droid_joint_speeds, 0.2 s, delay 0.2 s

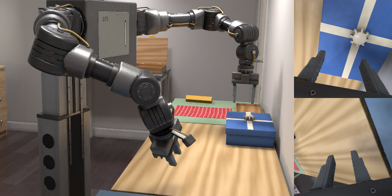R joints 80 55 -103 93 -43 24 -48, 514 -276 119, 0 64 -77, 0 -77 -64, 30. L joints 98 51 -112 91 -70 9 56, 537 400 166, 1 -11 -99, 96 27 -2, 65. Torso joints 781. Base. Camera 957 -1305 523, -45 87 -20, 89 47 1

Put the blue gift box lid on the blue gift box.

[0.01, 0.01, 0.00, 0.01, -0.01, 0.00, 0.01, 0.73, 0.01, 0.02, 0.02, 0.01, -0.01, 0.06, -0.03, 0.41, -0.005, 0.000, 0.000, 0.00]
